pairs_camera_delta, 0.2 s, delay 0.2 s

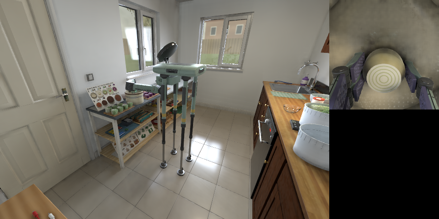R -417 -151 1923, 1 91 41, 74 27 -62, 56. Base. Camera 1467, -1 -91 -41

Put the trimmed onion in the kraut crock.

position x=-1 y=+0 z=+0 rotation rx=+0.0 ry=+0.0 rz=+0.1 grip=+12 | base forward=+0 left=+0 turn_left=+0.0
